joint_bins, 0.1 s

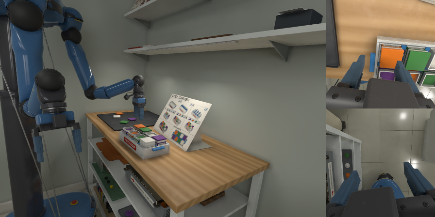R joints 50 -6 128 0 -104 0, 309 -488 966, 20 -24 -95, -76 -65 0, 94. L joints -14 16 98 0 -111 40, 517 110 934, 5 -2 -100, 45 -89 4, 64. Torso joints 739. Base. Camera 563 -1026 1232, 9 97 -20, 99 -8 6

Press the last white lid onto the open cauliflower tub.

128 128 128 128 128 128 255 137 119 139 128 128 116 173 128 128 128 128
